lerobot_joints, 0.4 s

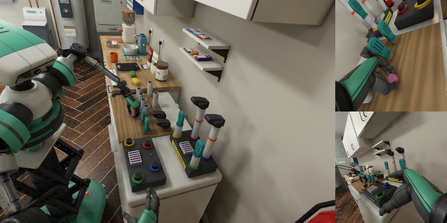R joints 47 42 -19 50 128 -95 -38, 516 -286 178, -35 82 -45, 71 55 45, 96, tips 15 -12 123, 21 106 124, 4 106 125, -13 107 122, -28 104 102. L joints 52 100 -77 112 106 -26 -31, 387 406 28, 0 0 -100, -87 50 0, 22, tips 15 -28 124, 24 -65 125, 6 -66 125, -9 -40 59, -21 -39 53. Torso joints 295. Base. Camera 551 -627 857, 6 80 -60, 99 2 12
{"right_j1.pos": 47.2, "right_j2.pos": 41.7, "right_j3.pos": -19.1, "right_j4.pos": 50.4, "right_j5.pos": 128.2, "right_j6.pos": -95.3, "right_j7.pos": -38.0, "right_grip.pos": 100, "right_thumb_x.pos": 15.0, "right_thumb_y.pos": -12.1, "right_thumb_z.pos": 123.1, "right_index_x.pos": 21.1, "right_index_y.pos": 105.7, "right_index_z.pos": 124.2, "right_middle_x.pos": 4.0, "right_middle_y.pos": 106.3, "right_middle_z.pos": 125.3, "right_ring_x.pos": -12.5, "right_ring_y.pos": 106.7, "right_ring_z.pos": 121.6, "right_little_x.pos": -28.1, "right_little_y.pos": 104.4, "right_little_z.pos": 102.2, "left_j1.pos": 51.8, "left_j2.pos": 99.7, "left_j3.pos": -77.0, "left_j4.pos": 112.1, "left_j5.pos": 105.6, "left_j6.pos": -26.2, "left_j7.pos": -30.9, "left_grip.pos": 23, "left_thumb_x.pos": 15.2, "left_thumb_y.pos": -27.8, "left_thumb_z.pos": 123.9, "left_index_x.pos": 24.2, "left_index_y.pos": -64.6, "left_index_z.pos": 124.9, "left_middle_x.pos": 6.2, "left_middle_y.pos": -65.9, "left_middle_z.pos": 124.9, "left_ring_x.pos": -9.4, "left_ring_y.pos": -39.7, "left_ring_z.pos": 58.7, "left_little_x.pos": -20.9, "left_little_y.pos": -38.9, "left_little_z.pos": 53.2, "t1.pos": 295.4, "forward.pos": 0.0, "left.pos": 0.0, "turn_left.pos": 0.0}

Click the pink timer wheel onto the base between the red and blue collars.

{"right_j1.pos": 47.1, "right_j2.pos": 41.7, "right_j3.pos": -19.1, "right_j4.pos": 50.4, "right_j5.pos": 128.2, "right_j6.pos": -95.3, "right_j7.pos": -38.0, "right_grip.pos": 100, "right_thumb_x.pos": 14.9, "right_thumb_y.pos": -12.0, "right_thumb_z.pos": 123.1, "right_index_x.pos": 21.1, "right_index_y.pos": 105.6, "right_index_z.pos": 124.3, "right_middle_x.pos": 3.9, "right_middle_y.pos": 106.3, "right_middle_z.pos": 125.3, "right_ring_x.pos": -12.6, "right_ring_y.pos": 106.7, "right_ring_z.pos": 121.6, "right_little_x.pos": -28.1, "right_little_y.pos": 104.3, "right_little_z.pos": 102.2, "left_j1.pos": 53.5, "left_j2.pos": 102.9, "left_j3.pos": -73.1, "left_j4.pos": 115.6, "left_j5.pos": 104.9, "left_j6.pos": -30.7, "left_j7.pos": -26.8, "left_grip.pos": 8, "left_thumb_x.pos": 15.3, "left_thumb_y.pos": -40.1, "left_thumb_z.pos": 120.8, "left_index_x.pos": 23.1, "left_index_y.pos": -58.1, "left_index_z.pos": 123.1, "left_middle_x.pos": 6.0, "left_middle_y.pos": -58.4, "left_middle_z.pos": 122.4, "left_ring_x.pos": -9.9, "left_ring_y.pos": -40.8, "left_ring_z.pos": 57.0, "left_little_x.pos": -20.8, "left_little_y.pos": -39.9, "left_little_z.pos": 52.0, "t1.pos": 295.4, "forward.pos": 0.1, "left.pos": 0.0, "turn_left.pos": 0.0}
